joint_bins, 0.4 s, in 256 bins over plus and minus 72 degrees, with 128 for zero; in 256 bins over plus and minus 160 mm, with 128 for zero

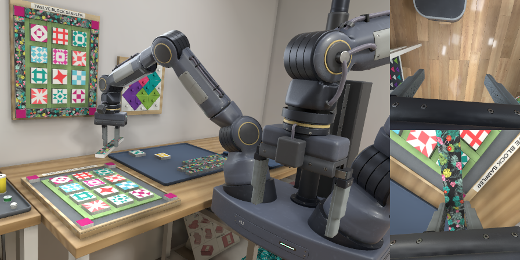R joints 27 32 -58 78 22 65 55, 248 -656 116, -4 0 -100, 69 -73 -3, 31. L joints -16 15 1 100 -20 72 25, 415 163 229, 0 0 -100, 0 100 0, 110. Torso joints 502. Base. Camera 829 351 421, -70 -69 -19, -71 70 9

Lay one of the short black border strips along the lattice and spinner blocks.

124 142 123 115 139 135 163 58 128 128 128 128 128 128 128 255 127 128 128 128
